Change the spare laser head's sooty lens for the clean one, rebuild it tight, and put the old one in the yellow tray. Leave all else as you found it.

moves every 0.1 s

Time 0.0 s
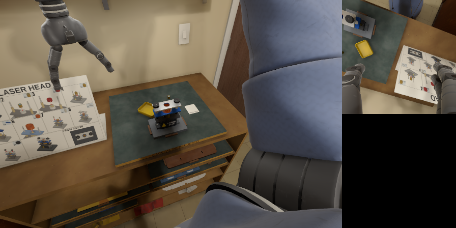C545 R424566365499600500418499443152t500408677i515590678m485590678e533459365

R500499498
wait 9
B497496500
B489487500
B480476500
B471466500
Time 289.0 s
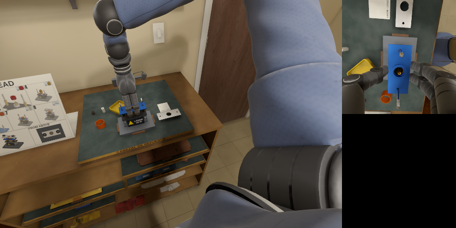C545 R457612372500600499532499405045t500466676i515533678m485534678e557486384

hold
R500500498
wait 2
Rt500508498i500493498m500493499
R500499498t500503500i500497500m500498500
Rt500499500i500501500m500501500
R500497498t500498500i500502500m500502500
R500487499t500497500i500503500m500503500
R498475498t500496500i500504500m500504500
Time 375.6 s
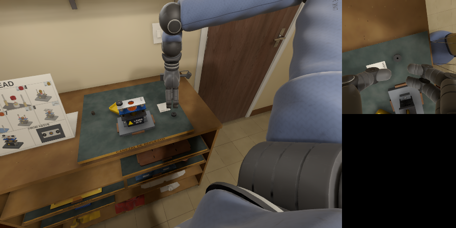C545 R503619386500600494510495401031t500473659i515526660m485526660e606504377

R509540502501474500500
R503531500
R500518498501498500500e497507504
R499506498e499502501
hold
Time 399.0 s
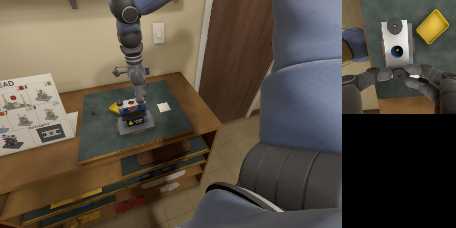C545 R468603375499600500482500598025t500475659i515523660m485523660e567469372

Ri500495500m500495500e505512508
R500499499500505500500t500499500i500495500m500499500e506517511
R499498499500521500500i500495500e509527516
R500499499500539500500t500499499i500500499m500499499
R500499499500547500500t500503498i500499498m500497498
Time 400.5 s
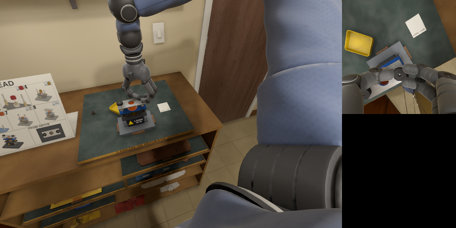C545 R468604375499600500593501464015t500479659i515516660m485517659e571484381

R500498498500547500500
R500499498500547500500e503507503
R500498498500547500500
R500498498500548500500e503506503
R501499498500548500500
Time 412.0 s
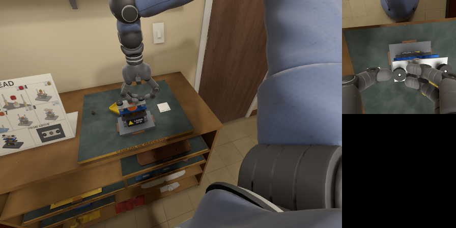C545 R468604375499600500404499473027t500474658i515524660m485523660e572485381

R499499499500452500500
R499498498501453500500e501504502
R500499498501454500500
R500499499500454500500
R499498499500453499500e499496498
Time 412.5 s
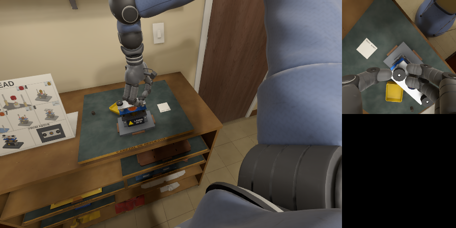C545 R468604376499600500460500408027t500475658i515524660m485524660e572485381

R499498499501453499500
R499498498501452500500e499495497
R499499498500452500500
R500499498500452500500e500496498
R500499499500452500500
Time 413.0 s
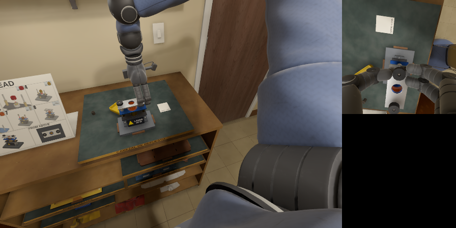C545 R468604376499600500539501408027t500475658i515524660m485524660e570481379

R499498498500452500500e499495497
R499498498500452500500
R500498498500452500500e499496497
R500499498500452500500
R499499498501452500500e499495497
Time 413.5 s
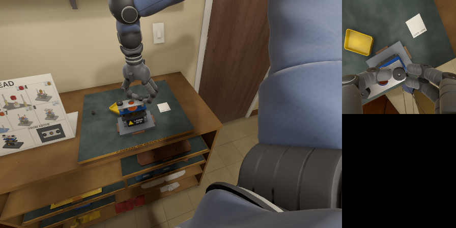C545 R468604375499600500599501483027t500475658i515524660m485524660e570478378

R500499498501453500500
R500498498500452500500e499495497
R500498498500452500500
R500498499500452500500
R500499499500452499500e497495497
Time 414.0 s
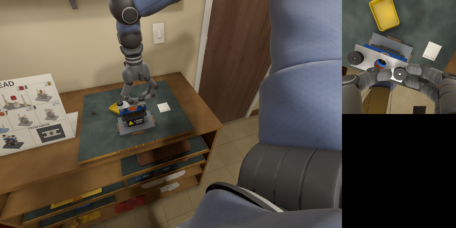C545 R468604375499600500581501559027t500475658i515524660m485524660e569475376

R500499499500452500500
R499498498500452500500e500495497
R501499498500452500500
R500499498500453500500e498494496
R500498498500467500500
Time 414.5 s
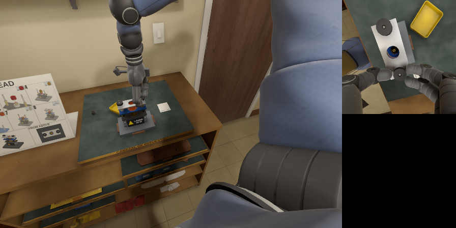C545 R468604375499600500494500600027t500475658i515524660m485524660e567471373

R500498499501486500500
R500499499
hold
Rt500502500i500498500m500498500
R500498498500501500500t500505500i500495500m500495500e502506504
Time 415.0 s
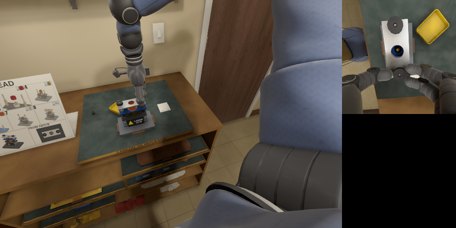C545 R468604375499600501482499598025t500476658i515523660m485523660e567470373

Ri500495500m500495500e504510506
R500499499500502500500t500504500i500495500m500495500
R499499499500503500500t500498500i500495500m500495500
R499498499500515500500t500500499i500499499m500499499
R499499499500534500500t500503498i500498498m500498498
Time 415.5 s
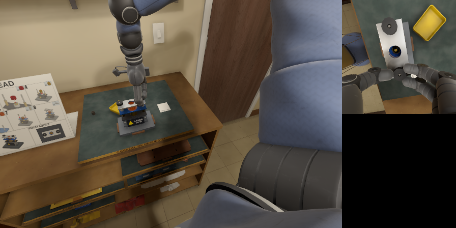C545 R468604375499600500499500600018t500477658i515518660m485518660e568472374

R500499498500545500500t500506497i500497498m500497498
R499499498500548500500t500506497m500497498e503508505
R499498499500548500500t500505498i500497499
R500498499500548500500t500506498i500495499m500495499
R500498499500548500500e504509505
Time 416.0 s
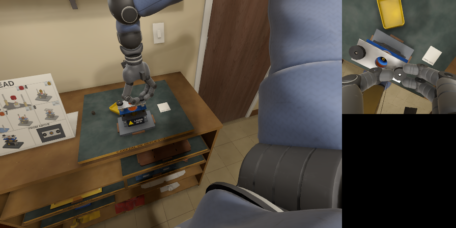C545 R468604375499600500578501563015t500479658i515517660m485517659e569477377

R500498499500548500500
R500498499500548500500t500507497i500495498e502506503
R500499499500549500500
R500499498501548500500
R500499499500548500500e503508504
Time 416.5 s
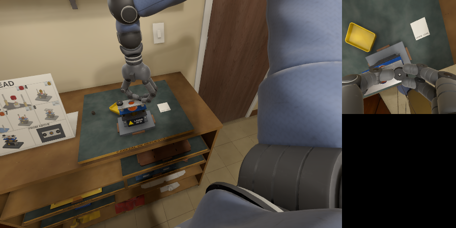C545 R468604375499600500597501477015t500479658i515517660m485517660e570480379

R500498499500548500500
R501498498500548500500e502507503
R501499498500548500500
R501498498500548500500
R501498498500548500500e503507503
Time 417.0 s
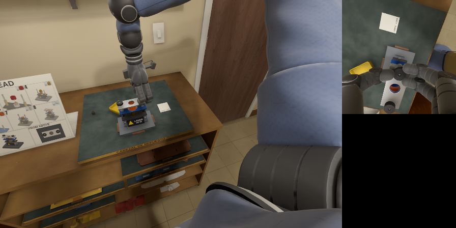C545 R468604376499600500542500409015t500479658i515517660m485517660e571484380

R500499498500548500500
R500498497500548500500e503507503
R501498498500548500500
R500498498501548500500e502506503
R500498497501548500500
